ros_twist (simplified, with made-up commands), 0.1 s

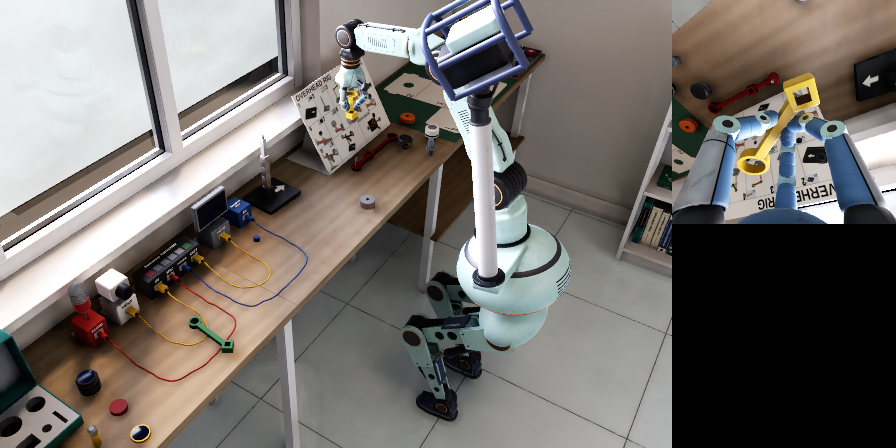R 518 -56 262, 1 -2 -100, 83 55 0, 7, tips 0 -15 145, 5 8 143, -4 8 142. Base. Camera -516 1530 1309, 44 -64 -63, -83 -57 0

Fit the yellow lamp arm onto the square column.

twist: {linear: {x: 0.000, y: 0.000, z: 0.000}, angular: {x: 0.00, y: 0.00, z: 0.00}}
gripper: {position: 0.049}
thumb: {thumb_x: 0.000, thumb_y: 0.000, thumb_z: 0.000}
index: {index_x: 0.000, index_y: 0.000, index_z: 0.000}
middle: {middle_x: 0.000, middle_y: 0.000, middle_z: 0.000}
cmd_vel: {linear: {x: 0.076, y: 0.121}, angular: {z: 0.01}}
